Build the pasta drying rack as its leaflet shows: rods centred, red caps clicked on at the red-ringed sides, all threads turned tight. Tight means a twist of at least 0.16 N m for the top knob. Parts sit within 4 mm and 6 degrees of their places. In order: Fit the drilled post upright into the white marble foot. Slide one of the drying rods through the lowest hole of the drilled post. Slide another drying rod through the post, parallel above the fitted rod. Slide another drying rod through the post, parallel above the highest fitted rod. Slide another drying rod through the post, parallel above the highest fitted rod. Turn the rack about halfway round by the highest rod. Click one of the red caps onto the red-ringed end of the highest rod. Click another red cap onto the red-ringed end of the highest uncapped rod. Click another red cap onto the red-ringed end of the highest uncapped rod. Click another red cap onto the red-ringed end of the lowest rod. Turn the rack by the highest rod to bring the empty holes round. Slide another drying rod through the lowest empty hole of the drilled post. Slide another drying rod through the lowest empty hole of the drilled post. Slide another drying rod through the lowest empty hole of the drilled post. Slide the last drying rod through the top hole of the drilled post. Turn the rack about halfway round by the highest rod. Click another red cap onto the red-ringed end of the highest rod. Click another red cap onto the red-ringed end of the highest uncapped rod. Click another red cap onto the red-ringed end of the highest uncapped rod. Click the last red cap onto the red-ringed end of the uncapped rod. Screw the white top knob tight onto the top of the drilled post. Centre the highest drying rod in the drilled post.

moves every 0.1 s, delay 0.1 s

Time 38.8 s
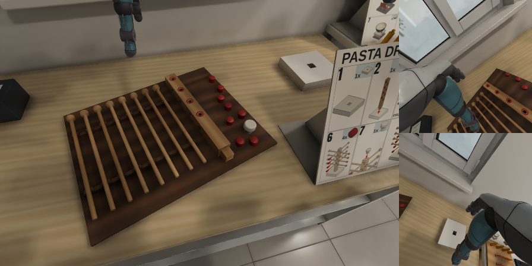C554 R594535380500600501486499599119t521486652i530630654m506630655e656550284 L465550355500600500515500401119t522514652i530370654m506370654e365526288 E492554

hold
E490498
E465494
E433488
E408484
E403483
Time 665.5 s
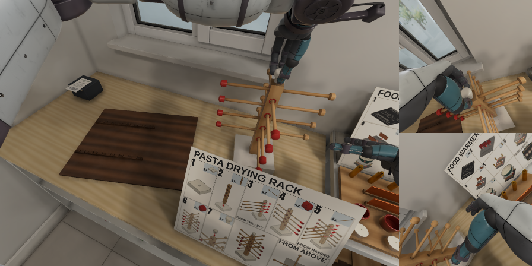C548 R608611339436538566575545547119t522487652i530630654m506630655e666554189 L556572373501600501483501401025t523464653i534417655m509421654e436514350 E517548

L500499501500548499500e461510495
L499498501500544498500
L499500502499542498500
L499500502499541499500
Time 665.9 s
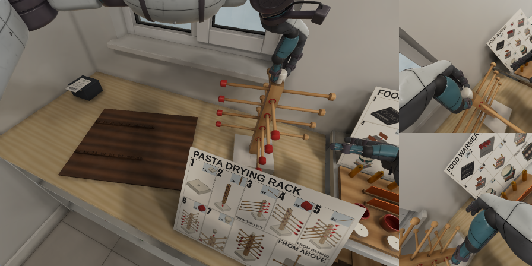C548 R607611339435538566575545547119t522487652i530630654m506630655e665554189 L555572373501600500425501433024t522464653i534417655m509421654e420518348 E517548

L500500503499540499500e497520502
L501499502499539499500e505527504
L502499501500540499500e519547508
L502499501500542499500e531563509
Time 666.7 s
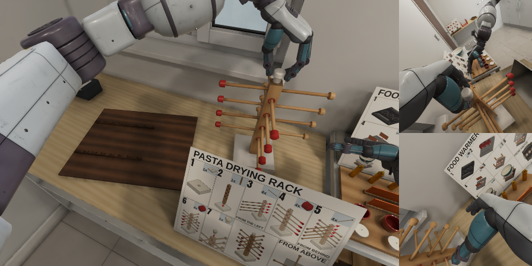C548 R607611339436538566576545547119t522487652i530630654m506630655e666554188 L556572374501600498409502542025t522465653i534416655m509421654e434549351 E517548

L500500499500476502500t500501500i500499500m500498500e475491498
L496499499500453501500t500501500i500499500m500498500e451480496
L495498498500452499500t500503500i500497500m500497500e453478495
L497500498500455499500e464482495
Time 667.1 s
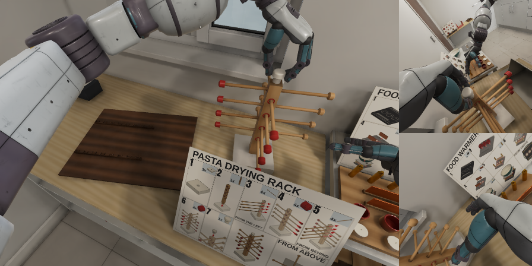C548 R607611339435538566575546547119t522487652i530630654m506630655e665554189 L556572374500600498405500530029t522466653i534415655m509419654e430546351 E517548

L500501499500457499500t500502500i500499500
L502500499501458499500e481475496
L501500498501459499500i500501500m500499500
L499499498501458499500e500475499
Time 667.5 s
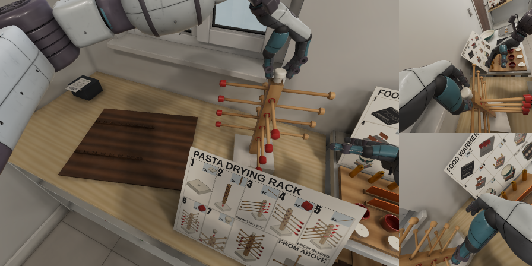C548 R607611339435538566575546547119t522487652i530630654m506630655e665554189 L555572373501600498404500471033t522469653i534413655m509417654e420538350 E517548

L499500498500457499500i500502500
L501499499501456500500m500499501
L502500499501452501500e532484505
L503499498501448501500i500500499
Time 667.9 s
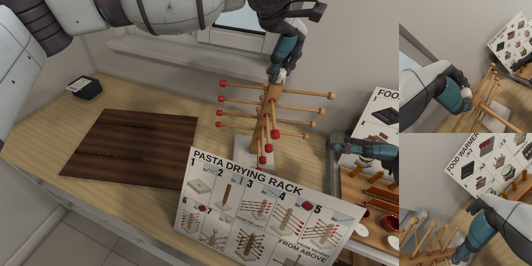C548 R607611339436538566575545547119t522487652i530630654m506630655e666554189 L555572373502600499436501423033t522469653i534414655m509416654e423530350 E517548

L502500498501444501500t499496500i500506499m500503500e555482504
L502499499501440501500t499494500i500507500m500506500
L502499500501438501500i500501500e569489500
L503502499500438502500t500499499i500501499m500501499e569473494
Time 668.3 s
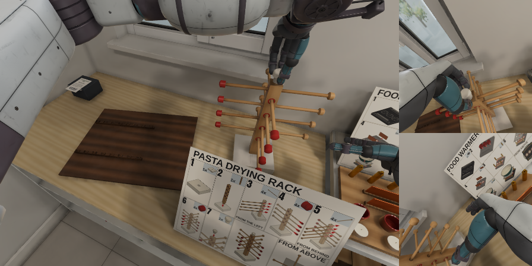C548 R607611340436538566575545547119t522487652i530630654m506630655e665554189 L556572373503600500507500400028t521466654i534418655m509418655e441525352 E517548

L503501499501449503500t502495499i499502499m500502499e555462490
L502497500502471502500t502491498i499505499m500503498
Lt502489497i499506498m500504498
Li499507498m500505498
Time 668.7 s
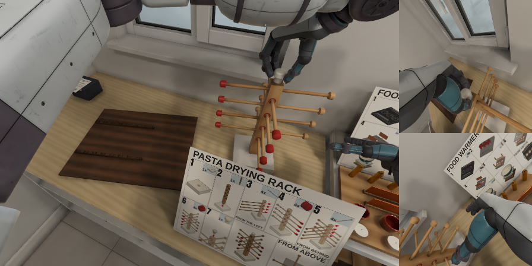C548 R607611339435538566575546547119t522487652i530630654m506630655e665554189 L556572372501600502567501426026t521465653i534418655m509419655e461515349 E517548

L498499501500500501500
Lt502490498
hold
L501499499
